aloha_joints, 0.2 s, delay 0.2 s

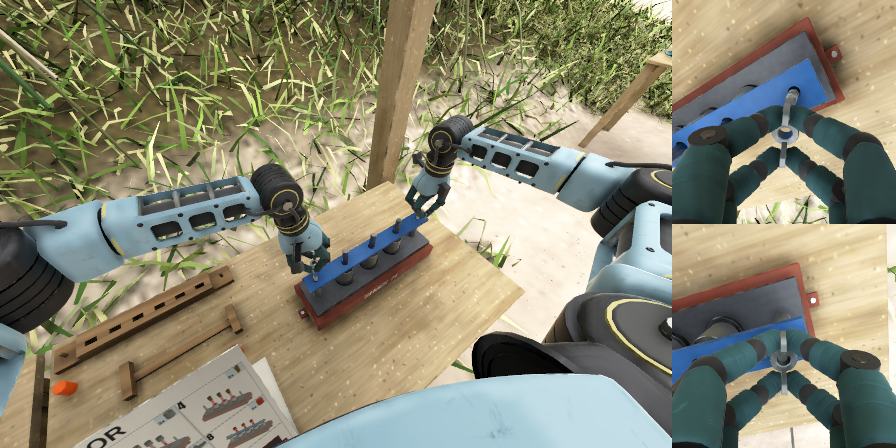R joints 73 74 -80 94 -96 83 -67, 468 -415 185, 1 0 -100, -4 -100 0, 0, tips 18 -7 130, 19 7 131, -19 7 131, -19 -7 130. L joints 89 8 -98 89 -86 72 152, 412 -89 197, -6 -19 -98, 29 94 -20, 0, tips 19 9 130, 19 -6 130, -19 -8 130, -19 7 131. Torso joints 781. Base. Camera 126 -30 676, 59 -23 -77, -36 -93 0
[1.546, 0.141, -1.709, 1.547, -1.502, 1.250, 2.656, 0.00, 0.019, 0.009, 0.130, 0.019, -0.006, 0.130, -0.019, -0.008, 0.130, -0.019, 0.007, 0.131, 1.267, 1.288, -1.394, 1.643, -1.667, 1.451, -1.177, 0.00, 0.018, -0.007, 0.130, 0.019, 0.007, 0.131, -0.019, 0.007, 0.131, -0.019, -0.007, 0.130, 0.781, 0.000, 0.000, 0.000]

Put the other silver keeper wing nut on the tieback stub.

[1.546, 0.140, -1.709, 1.545, -1.502, 1.251, 2.655, 0.00, 0.019, -0.011, 0.120, 0.018, 0.024, 0.109, -0.020, 0.020, 0.112, -0.020, -0.020, 0.112, 1.252, 1.280, -1.401, 1.632, -1.674, 1.430, -1.179, 0.00, 0.018, 0.011, 0.121, 0.019, -0.023, 0.112, -0.019, -0.022, 0.111, -0.019, 0.022, 0.111, 0.781, 0.000, 0.000, 0.000]
